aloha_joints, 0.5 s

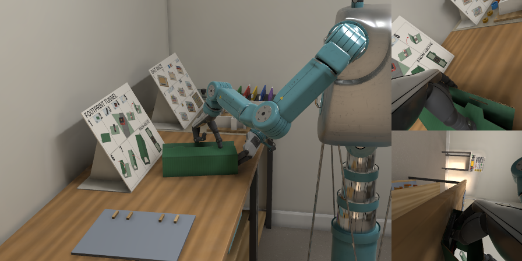R joints 40 5 -83 72 15 -11 -36, 424 164 16, 72 34 -61, -34 93 12, 0, tips 12 39 124, 16 58 125, 7 44 73. L joints 41 22 -44 88 27 -79 30, 520 146 73, -19 4 -98, -96 17 20, 59, tips 16 7 123, 16 -91 127, 6 -44 74. Torso joints 371. Base. Camera -154 1827 733, 37 -87 -32, -92 -38 -3
[0.713, 0.389, -0.763, 1.542, 0.478, -1.375, 0.516, 0.61, 0.016, 0.007, 0.123, 0.016, -0.091, 0.127, 0.006, -0.044, 0.074, 0.691, 0.093, -1.441, 1.264, 0.259, -0.189, -0.629, 0.00, 0.012, 0.039, 0.124, 0.016, 0.058, 0.125, 0.007, 0.044, 0.073, 0.371, 0.000, 0.000, 0.000]

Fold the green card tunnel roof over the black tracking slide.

[0.713, 0.390, -0.762, 1.539, 0.478, -1.369, 0.514, 0.61, 0.015, 0.005, 0.123, 0.015, -0.092, 0.127, 0.006, -0.044, 0.074, 0.694, 0.085, -1.450, 1.241, 0.265, -0.191, -0.627, 0.00, 0.015, 0.037, 0.125, 0.016, 0.057, 0.125, 0.007, 0.044, 0.074, 0.371, 0.000, 0.000, 0.000]
